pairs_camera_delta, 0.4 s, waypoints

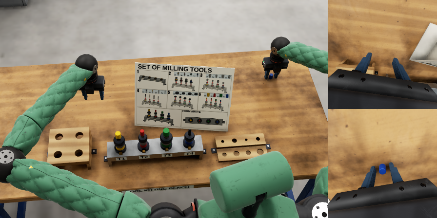R 523 -161 2077, 0 57 82, 99 -11 8, 37. L -302 -53 1836, 0 57 82, 100 2 -2, 59. Base. Camera 2426, 0 -57 -82

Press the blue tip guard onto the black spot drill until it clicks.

R: position x=+0 y=+0 z=-1 grip=-37 | L: position x=+0 y=+0 z=+0 | base forward=+0 left=+0 turn_left=+0.0
